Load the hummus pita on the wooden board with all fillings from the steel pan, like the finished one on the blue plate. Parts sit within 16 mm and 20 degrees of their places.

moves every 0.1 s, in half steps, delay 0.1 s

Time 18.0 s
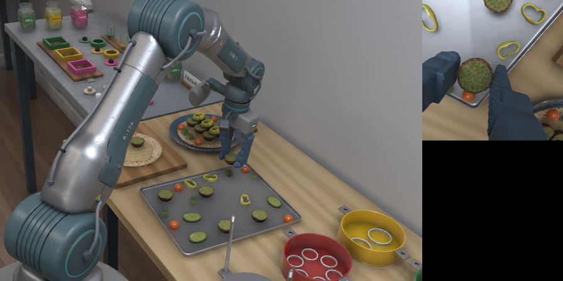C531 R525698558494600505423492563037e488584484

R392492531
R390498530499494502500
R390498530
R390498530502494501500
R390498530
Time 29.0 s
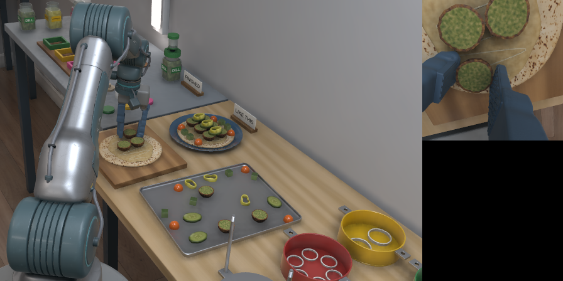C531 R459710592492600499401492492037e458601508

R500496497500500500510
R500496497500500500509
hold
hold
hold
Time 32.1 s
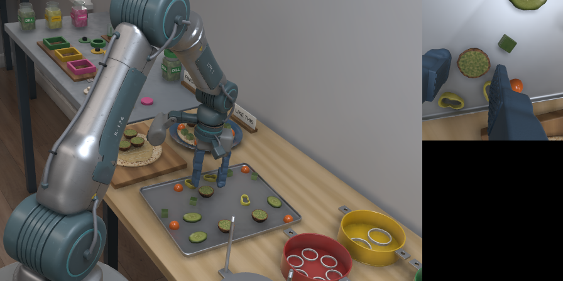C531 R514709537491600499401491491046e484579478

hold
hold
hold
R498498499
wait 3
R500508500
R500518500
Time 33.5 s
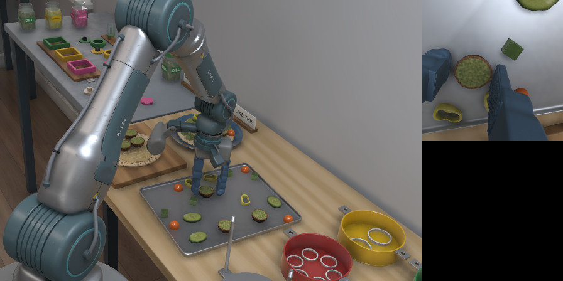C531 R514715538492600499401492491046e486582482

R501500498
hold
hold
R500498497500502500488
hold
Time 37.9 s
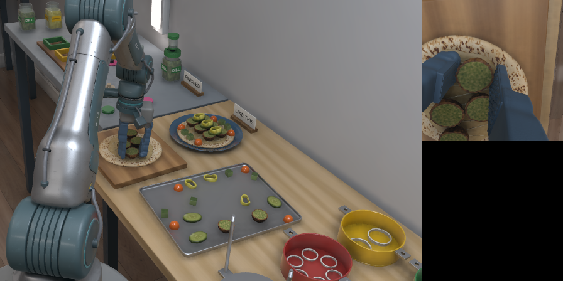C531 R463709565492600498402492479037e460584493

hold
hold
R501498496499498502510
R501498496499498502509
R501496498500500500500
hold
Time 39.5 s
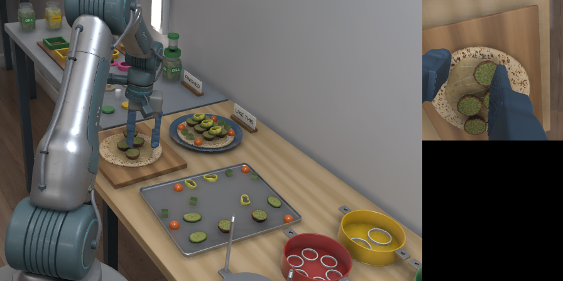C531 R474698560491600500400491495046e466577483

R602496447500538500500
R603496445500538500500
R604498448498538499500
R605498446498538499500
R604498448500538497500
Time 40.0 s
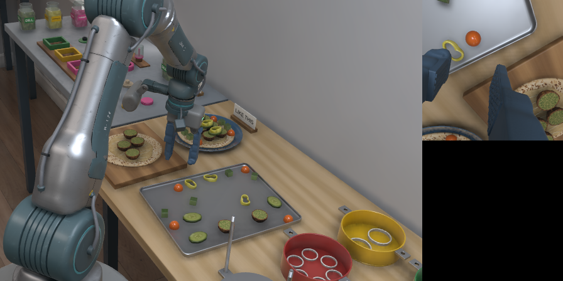C531 R500698547491600503405490529046e477575476

R605496446500538497500
R605498446500538497500
R605498446498538499500
R604504448498538499500
R604516448498538499500
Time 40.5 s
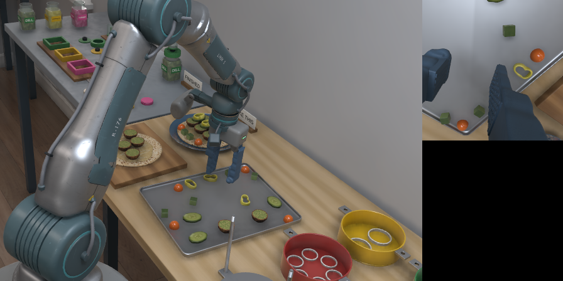C531 R527697534492600505420491559046e488575470

R596530452501536498500
R584542458501536498500
R564544468500530497500
R541538478498520499500
R521524488500510497500
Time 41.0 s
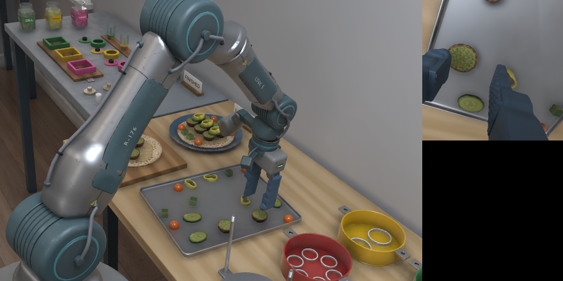C531 R549707523494600507441491580046e500581469

hold
hold
hold
R499498502500500500500
hold
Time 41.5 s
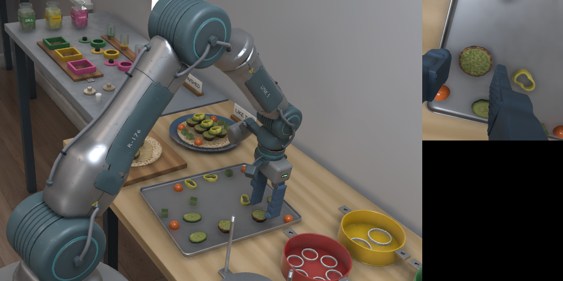C531 R550709522495600507443491582046e501581469

R498498499
hold
hold
R497496500
R496498499
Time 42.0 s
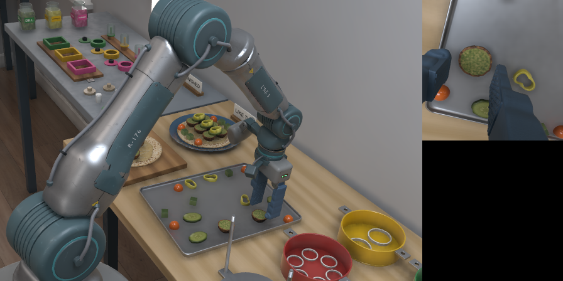C531 R550709523495600507443491582046e501582469

R496498499
hold
hold
R500506500
R499516502
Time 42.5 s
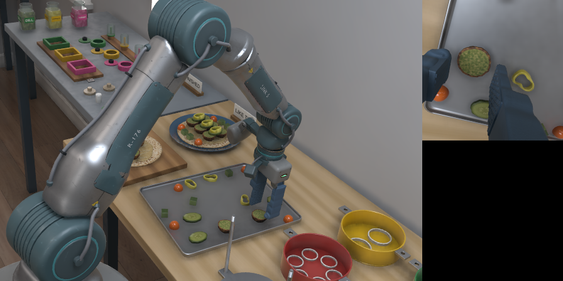C531 R550709523495600507443491582046e501582469

R497524500
R498526499
R498520496
R501514496
hold
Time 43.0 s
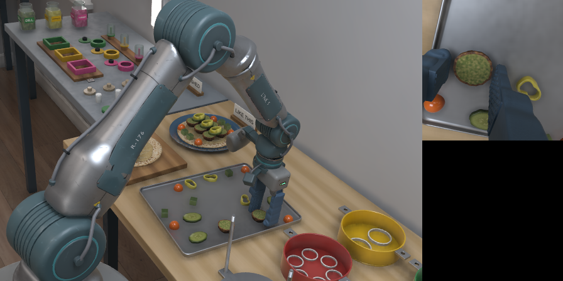C531 R550715523495600507443491582046e503584471

hold
hold
R497498500500500500488
hold
R498498499
hold
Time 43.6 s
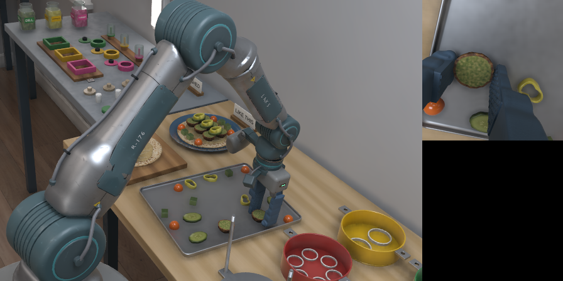C531 R550716523495600507443491582037e503585472

R498496499
R498492499
R498482499500500500496
R498464499
R497444500
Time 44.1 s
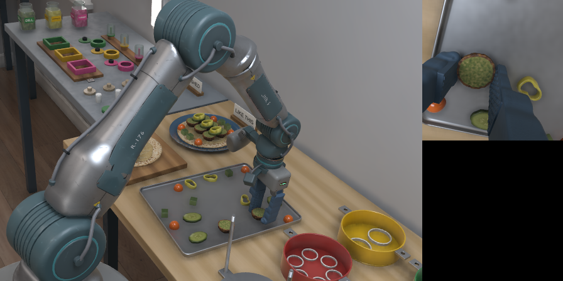C531 R550713522495600507443491582036e502583470

R487430508498504499500
R471426518498510499500
R450442537500516500500
R432462551500518500500
R419482562500520500500
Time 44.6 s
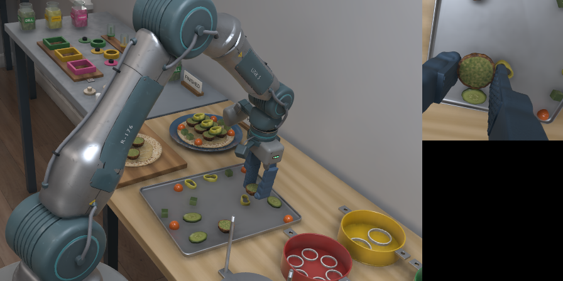C531 R542698529496600507451492587036e493576468

R414492565500520500500
R412498564502520501500
R412498564502522501500
R413498563502522501500
R414496565502520501500
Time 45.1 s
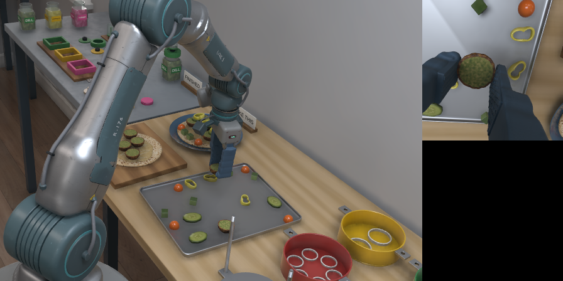C531 R520697546498600507469492595036e482576475

R415498564502520501500
R415498564502520501500
R415498564502522501500
R413498563502522501500
R415502564502520501500
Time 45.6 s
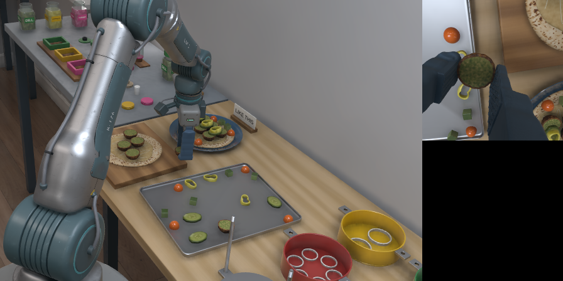C531 R498698563499600508487492599036e473579483

R417506561500520500500
R427512555500520500500
R438516543502518501500
R457514530502514501500
R474508518503508500500
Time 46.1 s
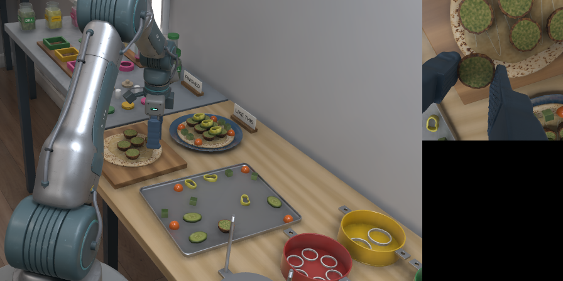C531 R481701577500600508503492600036e466585492

R488504506
hold
hold
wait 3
R504496498
R505496496
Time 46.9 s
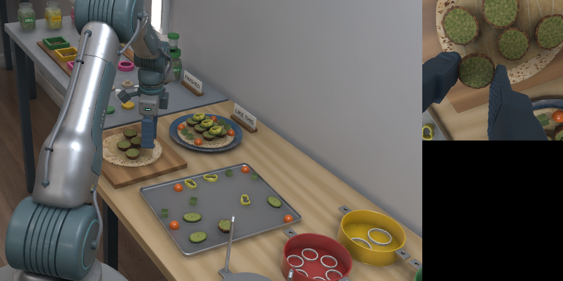C531 R479702578501600509504491600036e465585493

hold
hold
hold
R500508497500502500500
R501520496
R501530496
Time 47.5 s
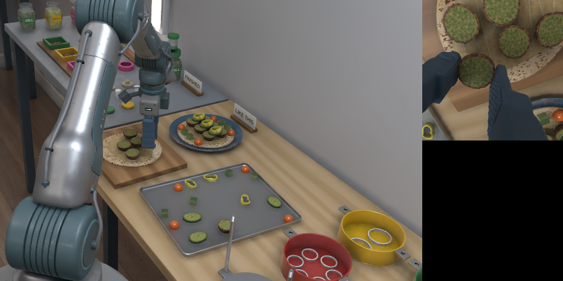C531 R480703577501600508505492600036e465586494

R501528496
R500522497
R500514497
hold
hold
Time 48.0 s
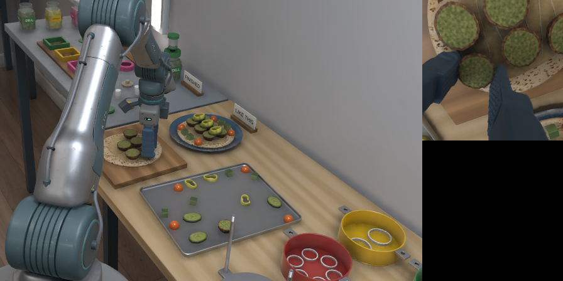C531 R480710577501600508505492600036e466588496

hold
hold
R501498498500500500510
hold
hold
R500496497
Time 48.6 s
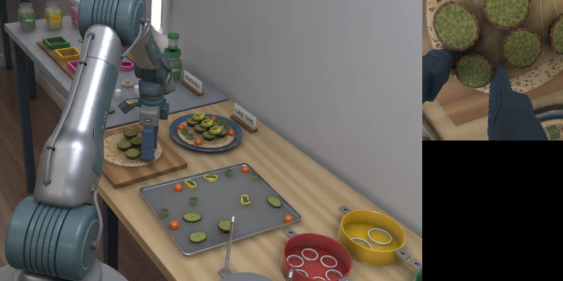C531 R480710577501600508505492600046e466588496

hold
R500490497
R501482498
R500464500
R502450497
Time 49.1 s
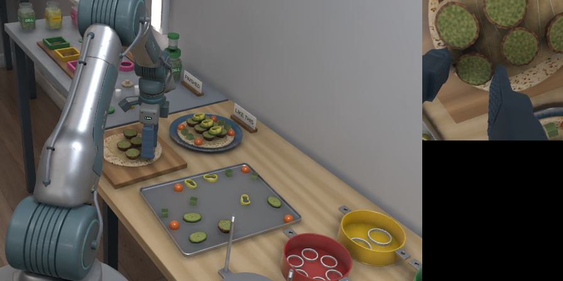C531 R480707578501600508505492600046e465587495

R508448486
R520458470500502500500
R541472446
R558482426500504500500
R569490411500506500500
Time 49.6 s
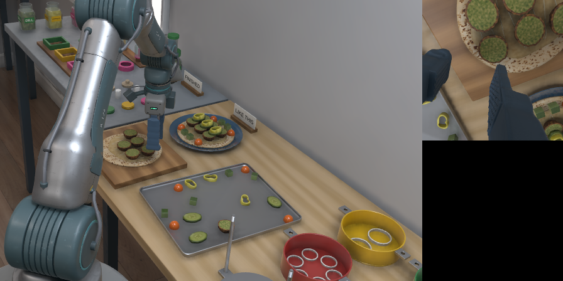C531 R487698568501600509507491599046e468579486

R569494407500506500500
R569498407500504500500
R569498407499504502500
R572498407497506500500
R572498407498506499500
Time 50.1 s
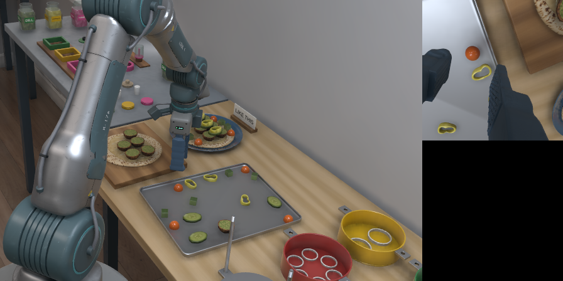C531 R505697545500600509511491599046e474572472

R571498405
R569500407498504499500
R571508408498506499500
R570522410498506499500
R563536419498504499500
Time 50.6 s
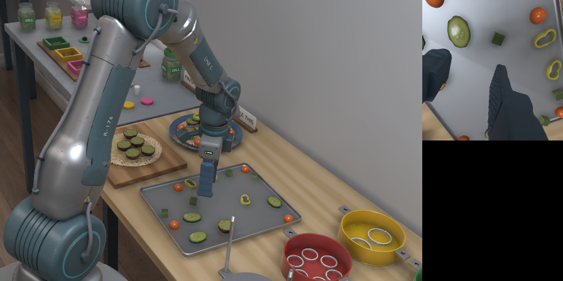C531 R523700522501600509516491598046e481569462

R550546433498504499500
R535544454
R520532470
R508516486498502499500
R502504494
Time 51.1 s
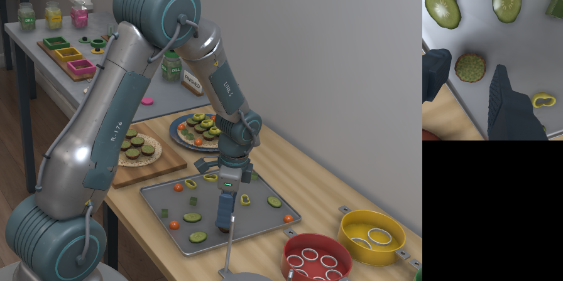C531 R532709511501600508518492598046e488571461

hold
hold
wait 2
R497498500
hold
R497498500
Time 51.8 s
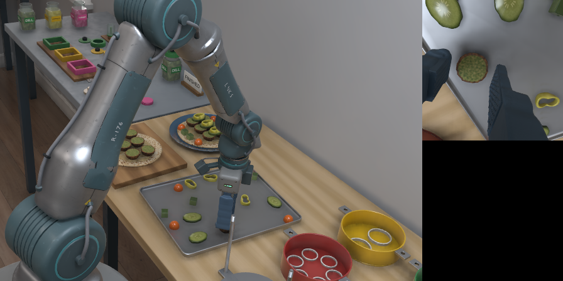C531 R531709511501600508518492598046e488572462

hold
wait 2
R498508496
R498518496
R498524496
R498524499503500500500
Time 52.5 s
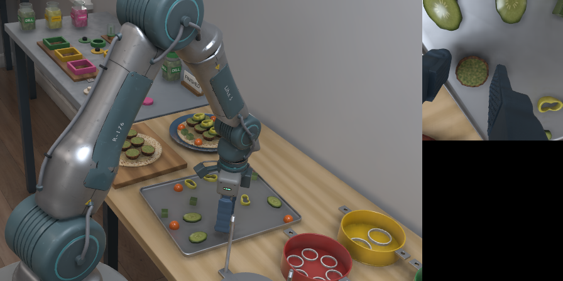C531 R531712511501600508518492598046e490573463

R498520496
R498514496
hold
R497500498
hold
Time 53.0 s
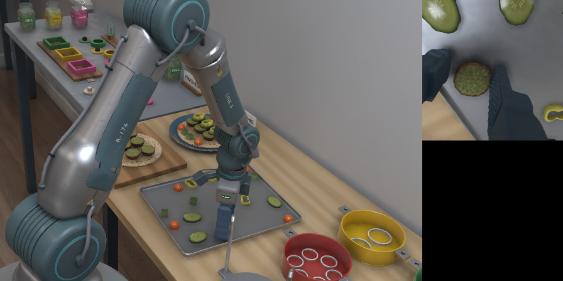C531 R531716511501600509518491598046e491574465

R498498499
hold
R500498500500500500489
R498498499
hold
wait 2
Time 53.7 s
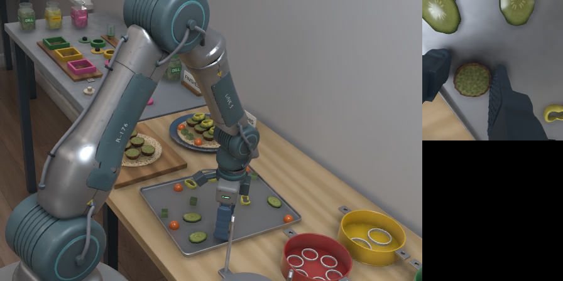C531 R531716511501600509518491598046e491574465

hold
hold
R498498499500500500496
R498494499
R498488499
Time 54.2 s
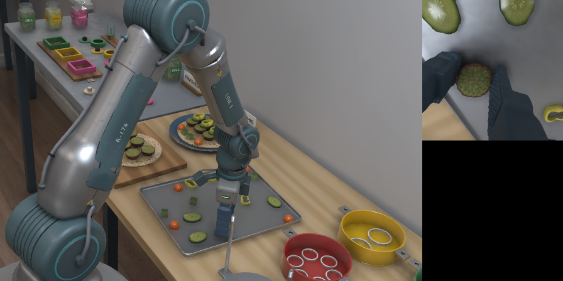C531 R531716511501600509518491598036e491574465

R498476499
R498460499
R494442505
R484426515
R464430535
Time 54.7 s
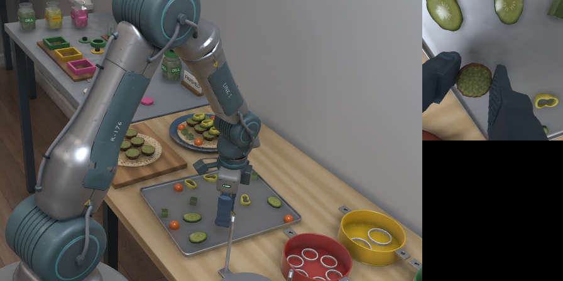C531 R530705512501600509518491598036e485570459

R441446559
R425470577
R418488583
R415496584
R414498585
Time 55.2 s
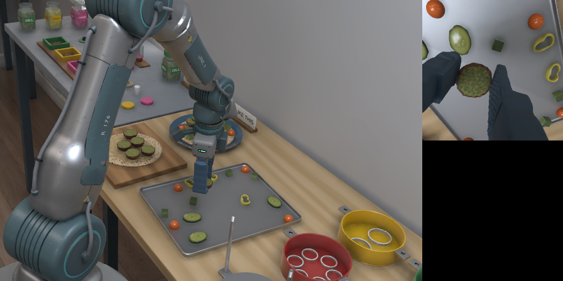C531 R512697530502600508518492598036e476569464

R415498587
R417498585
R415500584
R415498584
R415500584
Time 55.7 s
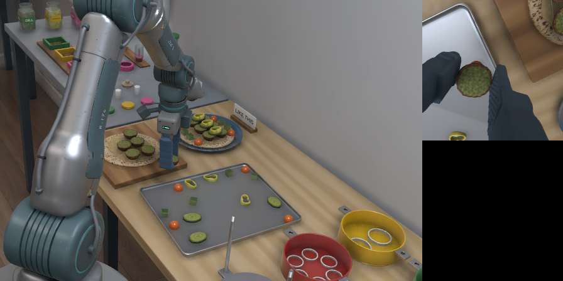C531 R491697552502600508518492598036e468573476

R417498585
R417498585
R417498585
R418500583
R418504583
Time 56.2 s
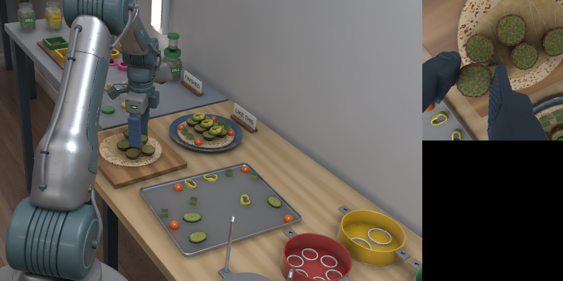C531 R469698575502600508518492598036e460581490

R424510578
R434516568
R450516550
R466512532
R482506517
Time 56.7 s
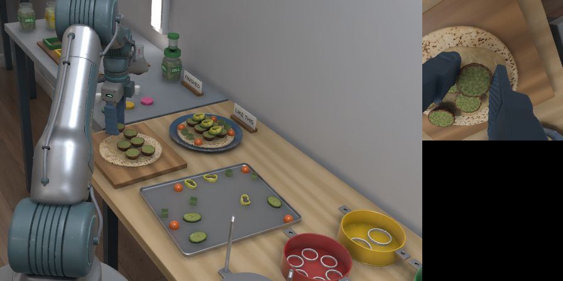C531 R454702591502600508518492598036e453592501

hold
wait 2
R500496497
hold
R501496496
hold
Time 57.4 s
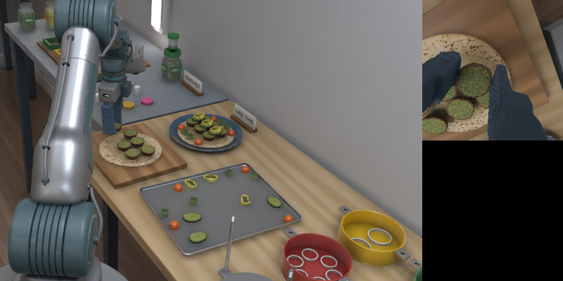C531 R453702592501600509518491598036e453593501

hold
hold
R501508496
R499520494498498499500
R499528494
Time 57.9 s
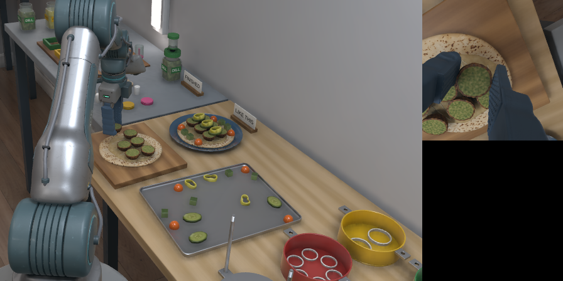C531 R453704591502600509518491598036e453593502

R500528497
R500522497
R500514497
R500504497
hold
